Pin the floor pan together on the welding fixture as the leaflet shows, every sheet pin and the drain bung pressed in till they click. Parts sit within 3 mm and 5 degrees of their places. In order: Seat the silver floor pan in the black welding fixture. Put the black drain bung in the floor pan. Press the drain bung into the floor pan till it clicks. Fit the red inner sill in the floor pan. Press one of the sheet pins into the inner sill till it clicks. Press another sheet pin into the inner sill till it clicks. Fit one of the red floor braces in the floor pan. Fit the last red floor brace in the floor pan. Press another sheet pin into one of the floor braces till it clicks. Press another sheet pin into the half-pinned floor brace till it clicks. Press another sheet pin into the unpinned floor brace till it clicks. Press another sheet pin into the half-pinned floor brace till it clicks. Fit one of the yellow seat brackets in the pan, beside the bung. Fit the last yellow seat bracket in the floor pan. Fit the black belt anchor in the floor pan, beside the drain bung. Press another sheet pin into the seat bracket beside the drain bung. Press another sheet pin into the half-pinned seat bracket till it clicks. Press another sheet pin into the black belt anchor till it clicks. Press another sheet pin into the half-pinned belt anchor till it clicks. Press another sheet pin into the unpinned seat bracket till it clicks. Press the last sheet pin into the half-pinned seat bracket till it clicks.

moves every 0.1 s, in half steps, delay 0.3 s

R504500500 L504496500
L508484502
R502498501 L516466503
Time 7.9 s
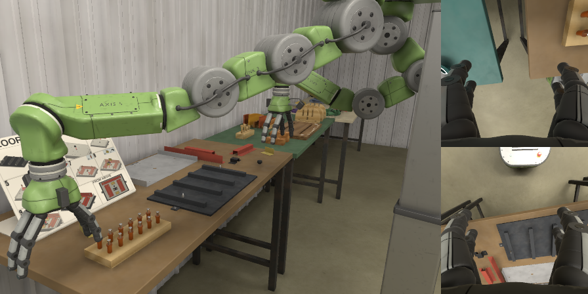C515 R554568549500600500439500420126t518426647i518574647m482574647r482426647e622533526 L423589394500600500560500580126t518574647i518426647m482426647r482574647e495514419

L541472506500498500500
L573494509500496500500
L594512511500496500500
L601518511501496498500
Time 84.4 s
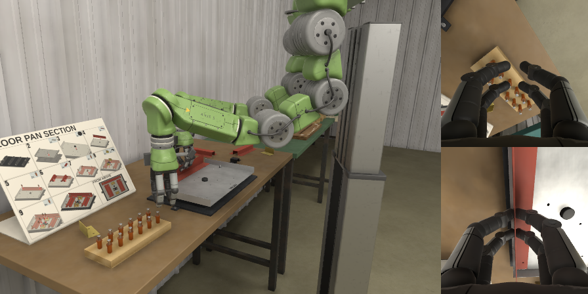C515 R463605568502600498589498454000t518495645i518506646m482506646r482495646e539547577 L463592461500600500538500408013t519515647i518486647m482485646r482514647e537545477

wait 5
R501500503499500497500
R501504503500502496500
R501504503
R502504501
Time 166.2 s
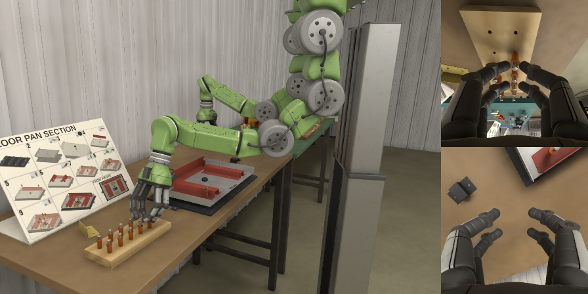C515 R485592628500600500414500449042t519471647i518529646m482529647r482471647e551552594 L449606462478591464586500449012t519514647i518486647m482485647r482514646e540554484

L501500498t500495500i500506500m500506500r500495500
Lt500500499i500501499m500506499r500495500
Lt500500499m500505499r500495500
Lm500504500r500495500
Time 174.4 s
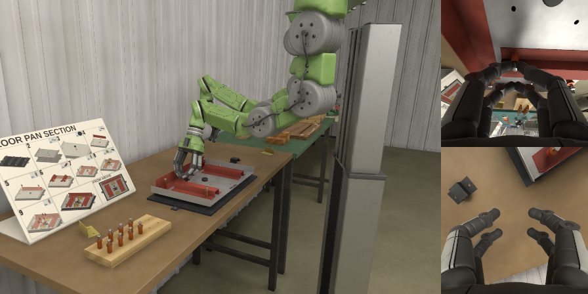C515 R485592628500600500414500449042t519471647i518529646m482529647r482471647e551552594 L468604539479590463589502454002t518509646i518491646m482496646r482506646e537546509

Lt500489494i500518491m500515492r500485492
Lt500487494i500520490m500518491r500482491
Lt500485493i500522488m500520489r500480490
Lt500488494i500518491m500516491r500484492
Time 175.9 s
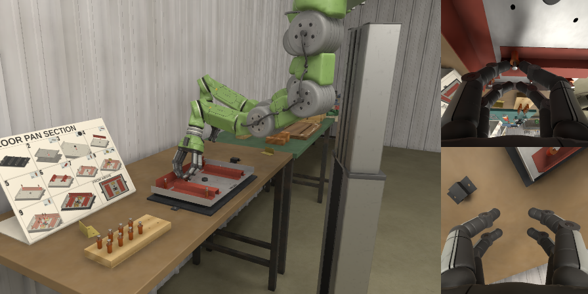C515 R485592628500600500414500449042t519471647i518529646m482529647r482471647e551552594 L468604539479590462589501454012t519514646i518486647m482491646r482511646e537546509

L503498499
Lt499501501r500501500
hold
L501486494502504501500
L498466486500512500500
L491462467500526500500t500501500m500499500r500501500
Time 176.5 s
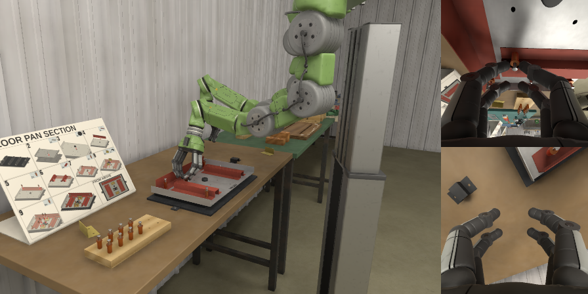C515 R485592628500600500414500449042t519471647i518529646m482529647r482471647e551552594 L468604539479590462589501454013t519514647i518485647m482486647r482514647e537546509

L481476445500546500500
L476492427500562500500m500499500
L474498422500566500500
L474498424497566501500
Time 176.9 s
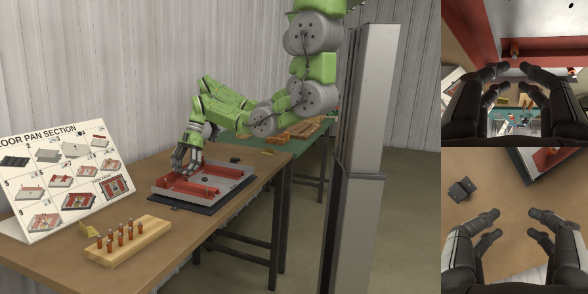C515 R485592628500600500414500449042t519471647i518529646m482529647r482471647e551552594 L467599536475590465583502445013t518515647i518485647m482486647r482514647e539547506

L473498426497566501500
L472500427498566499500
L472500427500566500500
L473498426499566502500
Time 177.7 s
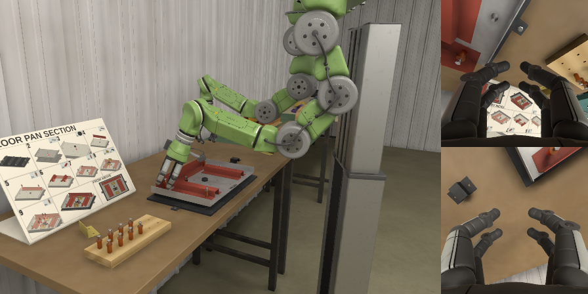C515 R485592628500600500414500449042t519471647i518529646m482529647r482471647e551552594 L455598506458591501502502400014t518516647i518485647m482485647r482515647e555555486

L470500427497566501500
L470498427497566501500
L470498427498566499500
L470498427498566499500
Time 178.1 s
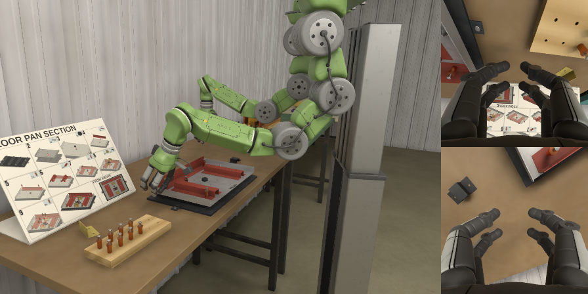C515 R485592628500600500414500449042t519471647i518529646m482529647r482471647e551552594 L449598491462590521454501411014t518516647i518485647m482485647r482515647e548555483

L470498427499566502500
L474502437499558502500
L482514454497542501500
L490516473497526501500
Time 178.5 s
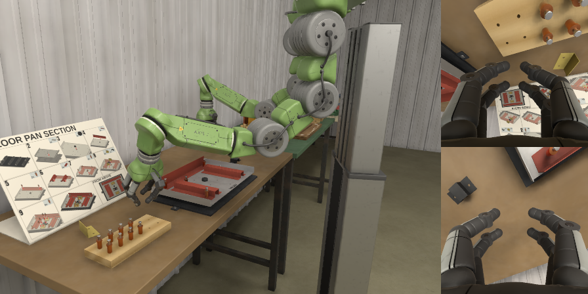C515 R485592628500600500414500449042t519471647i518529646m482529647r482471647e551552594 L442598475477591536417501444014t518516647i518485647m482485647r482515647e530550474

L498508490
hold
hold
hold
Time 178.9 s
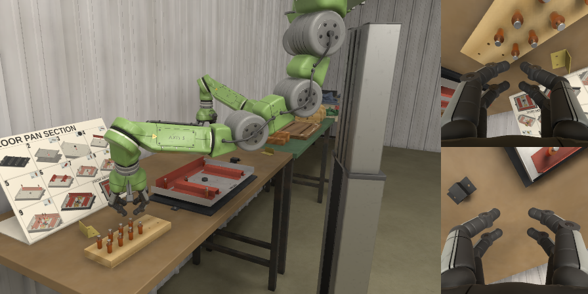C515 R485592628500600500414500449042t519471647i518529646m482529647r482471647e551552594 L438601465490590542403500476014t518516647i518485647m482485647r482515647e517544466

hold
hold
L502498501
hold
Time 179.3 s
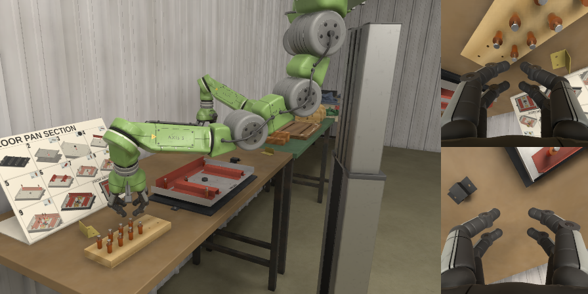C515 R485592628500600500414500449042t519471647i518529646m482529647r482471647e551552594 L438601465489591541403500475014t518516647i518485647m482485647r482515647e517544466

hold
L501508503
L501520503501500498500
L503522503
L502516501t500498500i500501500m500501500r500499500
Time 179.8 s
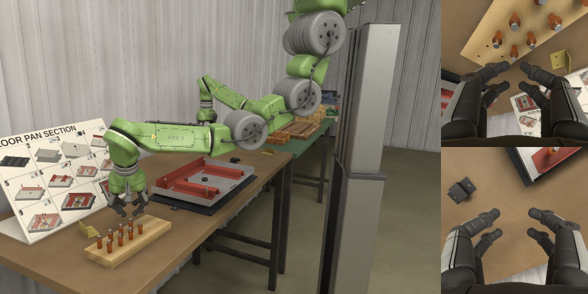C515 R485592628500600500414500449042t519471647i518529646m482529647r482471647e551552594 L438601465489591541403500475014t518516647i518485647m482485647r482515647e517544466

L502510501
L503506499
hold
hold
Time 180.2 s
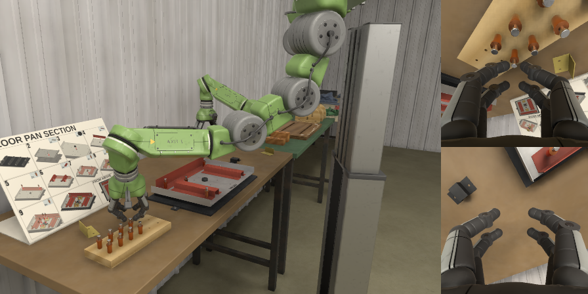C515 R485592628500600500414500449042t519471647i518529646m482529647r482471647e551552594 L438605465490590541403501475014t518515647i518485647m482485647r482515647e516545466

Lt500496500i500503500m500503500r500497500
L502500501t500494500i500505500m500505500r500495500
Lt500494500i500505500m500505500r500495500
Lt500499500i500500499m500505500r500495500
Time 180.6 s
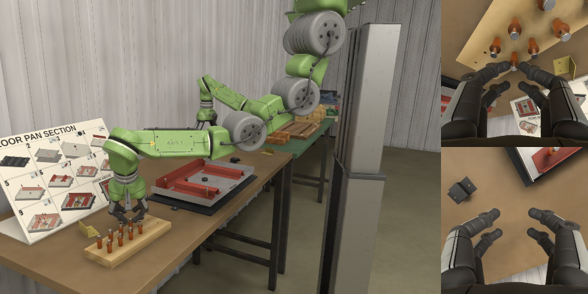C515 R485592628500600500414500449042t519471647i518529646m482529647r482471647e551552594 L438606465490591541403501475010t518513647i518486647m482486647r482514647e516545466

L504500502i500500499m500505500r500495500
Lm500505500r500495500
Lt500494498i500507498m500504498r500496498
Lt500492497i500509497m500505496r500495496
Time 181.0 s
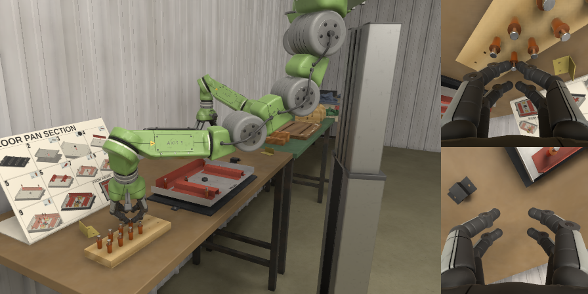C515 R485592628500600500414500449042t519471647i518529646m482529647r482471647e551552594 L438606465490591541403500475007t518510647i518487647m482492647r482508647e516545466

hold
Lr500495498
Li500508498
Lt500495498i500506498m500503499r500497499
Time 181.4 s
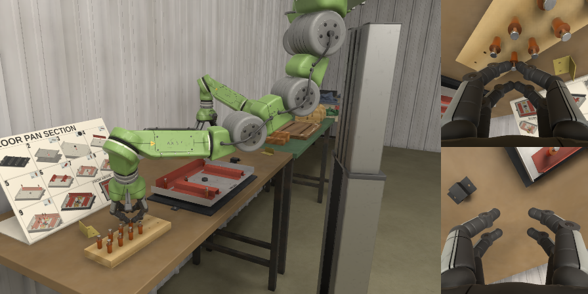C515 R485592628500600500414500449042t519471647i518529646m482529647r482471647e551552594 L438606465490591541403500475004t518509647i518488646m482494646r482506646e516545466

hold
L502498501t500494498i500508498m500505499r500496498
L502490501i500508497
L502480501t501495498i500507498m500504499r500497499
L502472501i500506498m500503499
L503470499
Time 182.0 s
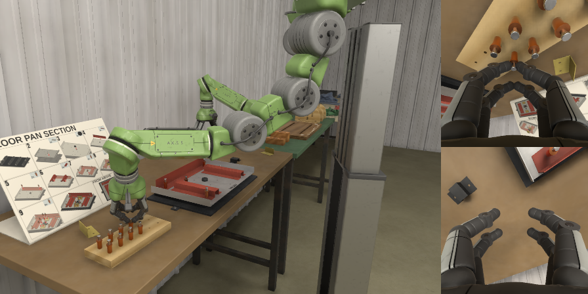C515 R485592628500600500414500449042t519471647i518529646m482529647r482471647e551552594 L438606465490591541403501475004t518508647i518488647m482494646r482506646e517545466

L504456502
L507446508500502500500
L528454535500508500500
L552472564500514500500
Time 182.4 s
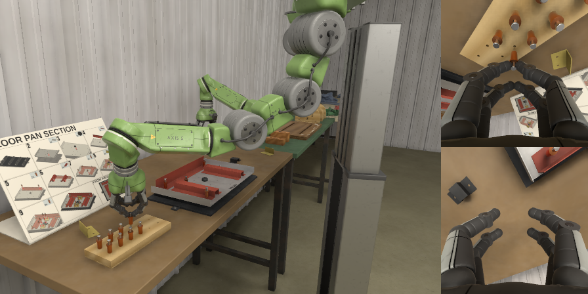C515 R485592628500600500414500449042t519471647i518529646m482529647r482471647e551552594 L438600465490591541403500475004t519508647i518488647m482494646r482507646e517544466

Re497498501 L566486581500518500500e550526539
L568494587501518498500e551524537
L568498587503518499500t499495498i500508497m500504498r500496498e552520535
L569500585503518499500i501509497m500505498r500495498
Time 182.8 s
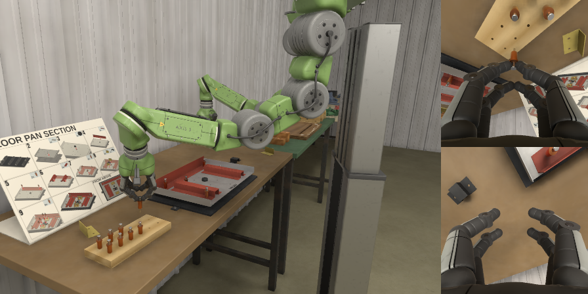C515 R485592628500600500414500449042t519471647i518529646m482529647r482471647e551552594 L445592474492591541402499482004t519508647i518488647m482494646r482507646e522544470

L569502585501520498500i501509497
L568502587501520498500i501509497
L570500587503518499500t500494498i501508497
L571500586503518499500
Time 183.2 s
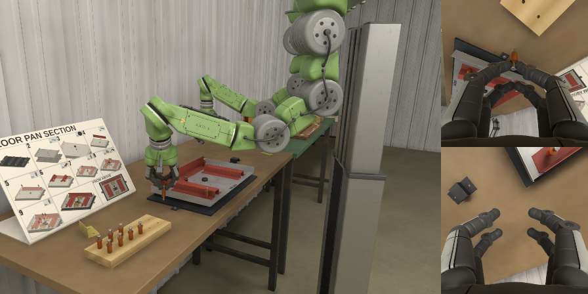C515 R485592628500600500414500449042t519471647i518529646m482529647r482471647e551552594 L459591493497591542400499495004t518508647i518488647m482494646r482506646e535549478

L571500586501520498500
L569500585501520498500
L568500587503518499500
L568502587503518499500
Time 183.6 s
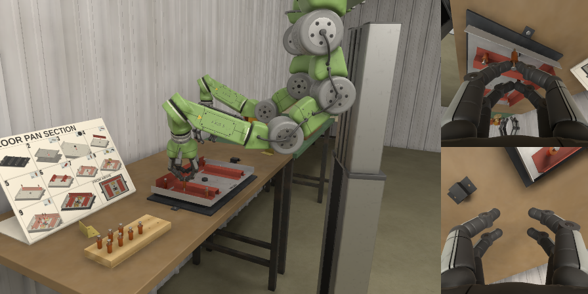C515 R485592628500600500414500449042t519471647i518529646m482529647r482471647e551552594 L474591512503591541400499508004t518508647i518488647m482494646r482506646e546551483

L569500585503518499500
L569500585503518499500
L569500585501520498500
L569500585501520498500
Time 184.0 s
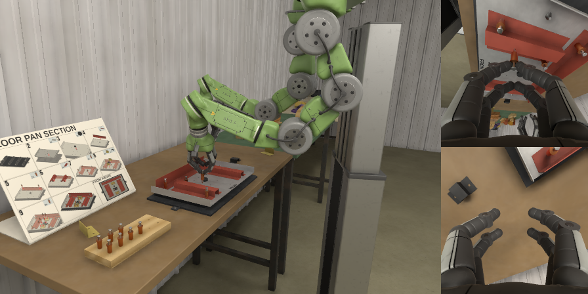C515 R485592628500600500414500449042t519471647i518529646m482529647r482471647e551552594 L490591533509591541403499523003t518508647i518488647m482494646r482506646e556552485

L571500586503518499500
L569502585503518499500
L566508581503518499500
L559516573503516499500
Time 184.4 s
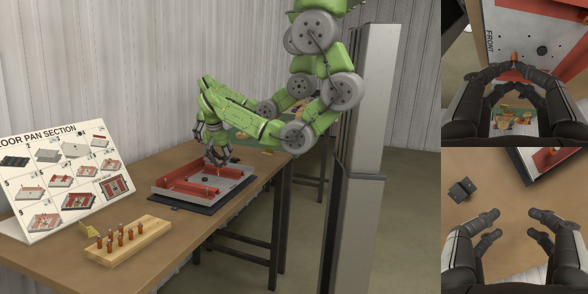C515 R485592628500600500414500449042t519471647i518529646m482529647r482471647e551552594 L504592551515591539407500536004t518508647i518488647m482494646r482506646e558552486

L540532547
L519542520501504498500
L507530503
L501510498502500501500
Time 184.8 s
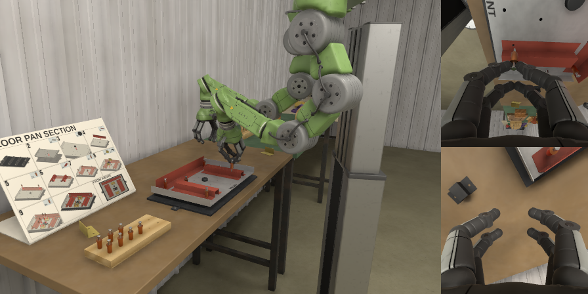C515 R485592628500600500414500449042t519471647i518529646m482529647r482471647e551552594 L515594566519591537411500546003t518508647i518488647m482494646r482506646e557553489

Lt500495498m500504499r500496499
Li500507497m500503499r500497499
hold
hold
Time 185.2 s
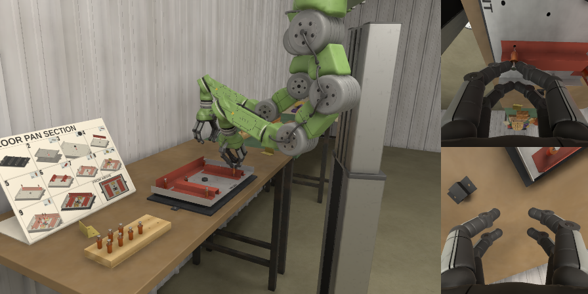C515 R485592628500600500414500449042t519471647i518529646m482529647r482471647e551552594 L516599567520591537411500546004t518508647i518488647m482494646r482506646e557555489

hold
L503500497
hold
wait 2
L499502497499500497500
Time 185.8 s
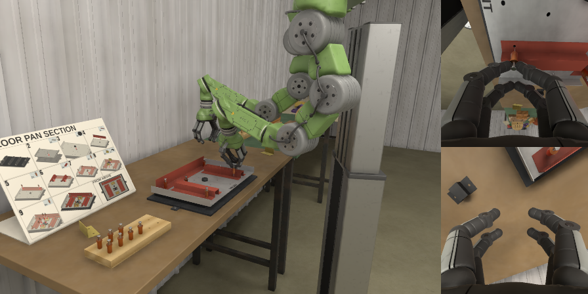C515 R485592628500600500414500449042t519471647i518529646m482529647r482471647e551552594 L517599567519591538411500546004t518508647i518488647m482494646r482507646e558555489

L497506497
L498504499499500497500
L502504501
L504504502
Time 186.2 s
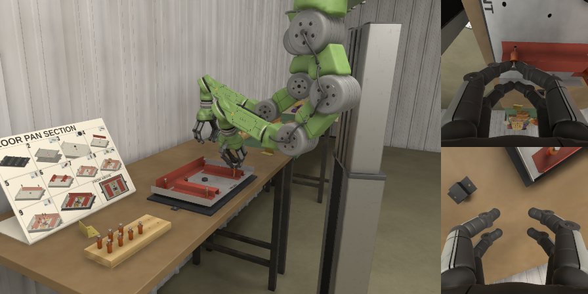C515 R485592628500600500414500449042t519471647i518529646m482529647r482471647e551552594 L516600567520591537411501546004t518508647i518488647m482494646r482507646e557555489

L504506502
L503506499
L501508498
hold
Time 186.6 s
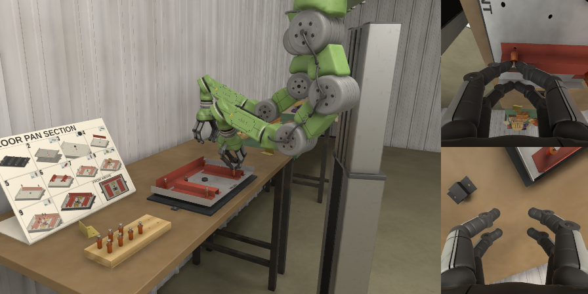C515 R485592628500600500414500449042t519471647i518529646m482529647r482471647e551552594 L516601567521591537411502546004t518508647i518488647m482494646r482507646e557555490

hold
hold
L503504497t501494497i500509496m500505497r500495497
L503508497t501492496i500512495m500508496r500492496
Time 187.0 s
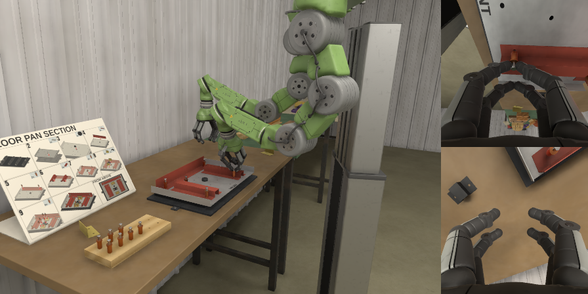C515 R485592628500600500414500449042t519471647i518529646m482529647r482471647e551552594 L516603567521591537411502546004t518508647i518488647m482494646r482507646e557555490

L502512496
L502514496t500491496i500512495m500508496r500491496
L503516495i500514495m500510496r500490496
L503520495t500490496i500516494m500512495r500488495
L503520495t500488495i500518492m500514493r500486493
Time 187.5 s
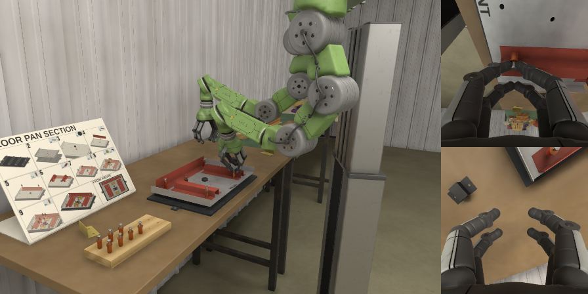C515 R485592628500600500414500449042t519471647i518529646m482529647r482471647e551552594 L516604567521590537411502546003t519508647i518489646m482494646r482506645e557556489

Lt500486494i500520492m500516492r500484492
Lt500485492i500522490m500518490r500482490
Lt500483492i500524489m500520489r500480489
hold
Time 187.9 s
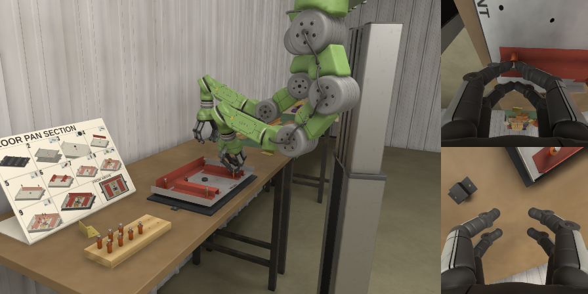C515 R486592628500600500414500449042t519471647i518529646m482529647r482471647e551552594 L516604567521591537411501546002t518507647i518489646m482495645r482505645e557556490

L504510495
L503500497
L503496499
L503492499
L503492497t500488494i500518492m500513493r500487493
Lt500490495i500515494m500511495r500489495
Lt500488493i500517492m500513493r500487493
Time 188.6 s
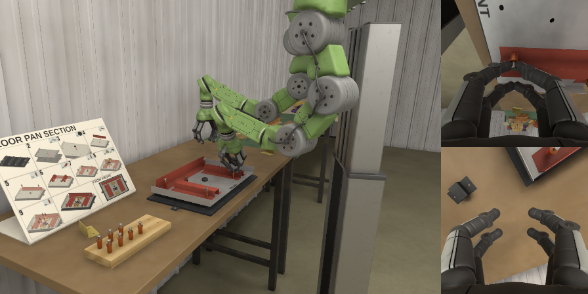C515 R485592628500600500414500449042t519471647i518529646m482529647r482471647e551552594 L516604567521591536411502546002t518507647i518489646m482495645r482505645e557556490

Lt500485493i500519491m500516492r500484492
Lt500488494i500515493m500513494r500487494
L501496498t500496498i500505498m500504498r500496498
L501498498t500501500i500499500m500499500r500501500
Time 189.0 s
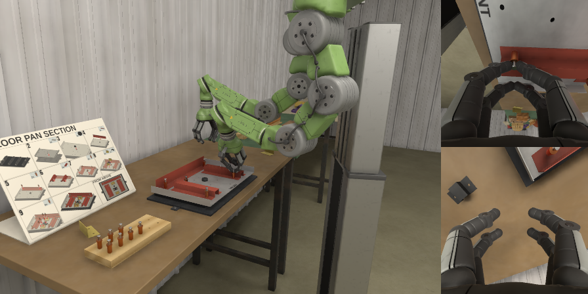C515 R485592628500600500414500449042t519471647i518529646m482529647r482471647e551552594 L516604567521590537411502546002t519508647i518489647m482495646r482506645e557556489

Lt500502500i500499500m500499500r500501500
Lt500502500i500498500m500498500r500502500
Lt500502500i500498500m500498500r500502500
Lt500505500i500495500m500495500r500505500
Li500497499m500495500r500505500
Lt500503499i500499499m500495500
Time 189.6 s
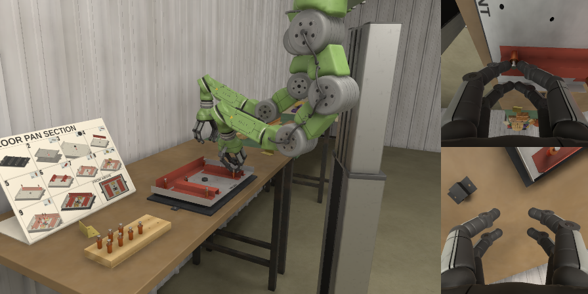C515 R485592628500600500414500449042t519471647i518529646m482529647r482471647e551552594 L516604567521590537411502546008t519511647i518487647m482492646r482508646e557556490

Li500502500m500497501r500503501
L503500497
Lt500499500
hold
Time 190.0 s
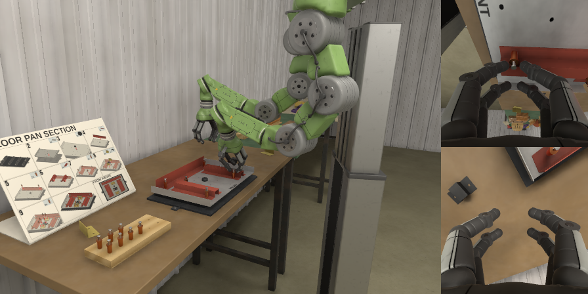C515 R485592628500600500414500449042t519471647i518529646m482529647r482471647e551552594 L516604567521591537411502546015t519515647i518484646m482487646r482513646e557556490

L501500498
hold
L496488494
L489464486500498500500
L471460467500492500500t500501500i500499500m500499500r500502500
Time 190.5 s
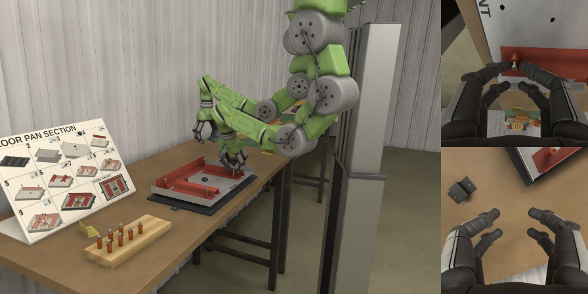C515 R485592628500600500414500449042t519471647i518529646m482529647r482471647e551552594 L516604567521591537411502546012t519514647i518486647m482486647r482514647e557556489

L445478443500486500500
L428494427500484500500
L421498419499482502500m500499500
L421500417499482502500
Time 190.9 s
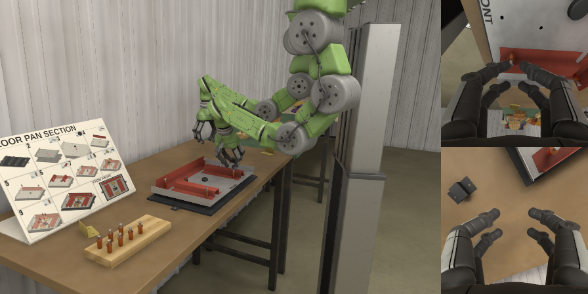C515 R485592628500600500414500449042t519471647i518529646m482529647r482471647e551552594 L511598562520590538410502543013t519515647i518485647m482486647r482515647e557554489

L426500417499482502500
L429500414499482502500
L431500411499482502500e474502495
L433500412499480502500e469502495
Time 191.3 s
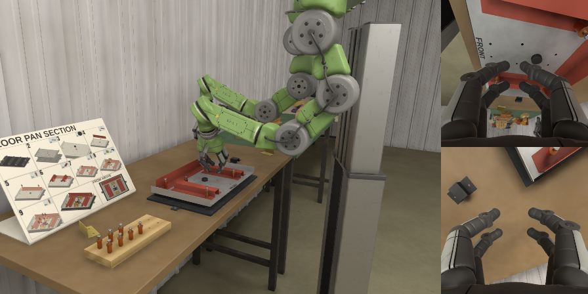C515 R485592628500600500414500449042t519471647i518529646m482529647r482471647e551552594 L494598545514590540405502531014t519515647i518485647m482485647r482516647e555554488

L436500409497480501500e467498491
L437498407497482501500e463496489
L438500405499482502500
L441500404499480502500
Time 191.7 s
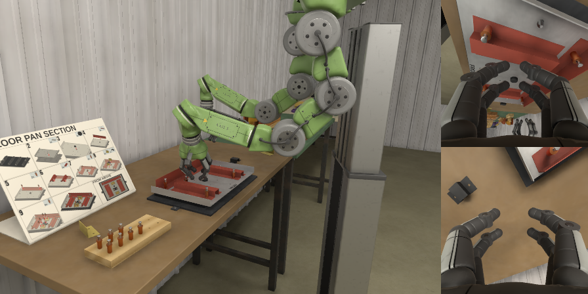C515 R485592628500600500414500449042t519471647i518529646m482529647r482471647e551552594 L479598526508590542401501517014t519515647i518485647m482485647r482516647e550554486

L443498403499480502500
L448498403497482501500
L450500399497482501500
L452500399499480502500
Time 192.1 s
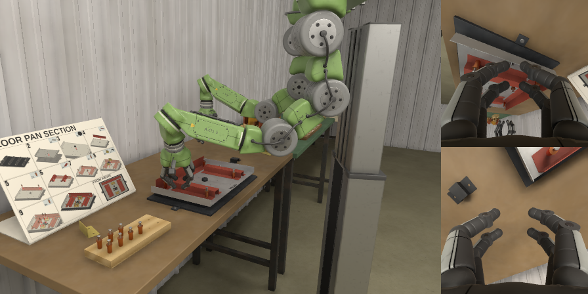C515 R485592628500600500414500449042t519471647i518529646m482529647r482471647e551552594 L466598506502590543400501503014t519515647i518485647m482485647r482516647e542553483

L454498399499480502500
L457498398497482501500
L459498397497482501500
L466504407497484503500
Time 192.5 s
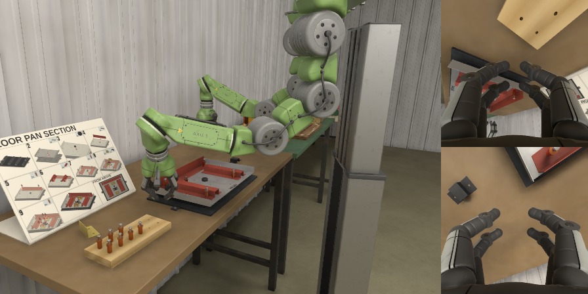C515 R485592628500600500414500449042t519471647i518529646m482529647r482471647e551552594 L454598481495590543401501487014t519515647i518485647m482484647r482516647e531549475

L475516431497488503500
L486518458499492502500
hold
L501500498
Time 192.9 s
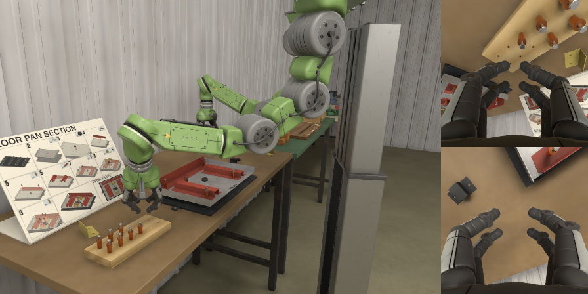C515 R485592628500600500414500449042t519471647i518529646m482529647r482471647e551552594 L447599463491590542403501478014t519515647i518485647m482484647r482516647e525547468

hold
hold
hold
hold
